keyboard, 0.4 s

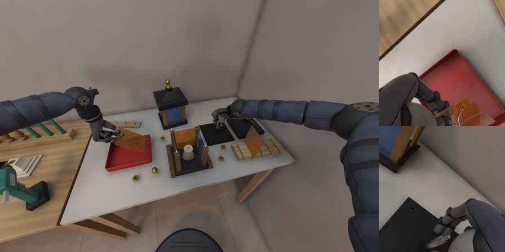R 166 516 533, 0 100 2, -27 -2 96, 26, tips 14 26 124, 23 67 126, 6 68 125, -10 40 66, -21 39 59. L -320 448 386, 63 76 15, 74 -65 20, 0, tips 15 -40 124, 24 -51 126, 6 -51 125, -10 -42 56, -22 -42 51. Base. Head 0 45. Camera 591, 0 70 71, 100 0 0

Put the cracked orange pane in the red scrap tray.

L> a12 f48 s5 i3 q1 l11
